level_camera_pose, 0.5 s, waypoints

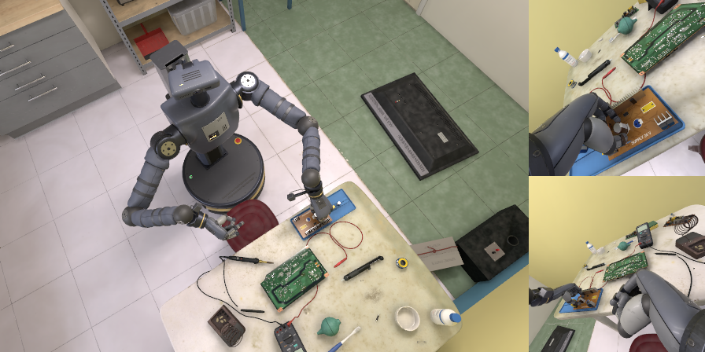R -136 1224 299, 82 42 39, 40 8 -91, 0, tips 21 44 80, 18 48 125, 6 44 75, -10 40 66, -22 39 60. L 175 1342 360, -2 100 2, -52 -3 85, 13, tips 15 -27 124, 15 -63 125, 7 -45 63, -10 -42 56, -22 -42 51. Base. Camera 2137, -3 93 38, 100 4 0
R466806325582542539540508409000t500500500i500500500m500500500r500500500l500500500 L544835340498600502448497585013t500500500i500500500m500500500r500500500l500500500 B500500500

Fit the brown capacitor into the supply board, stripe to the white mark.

Ri500501500l500501500 L544829340498600502448497585007t500495500i500502500m500502512r500502510l501503509 B500500501
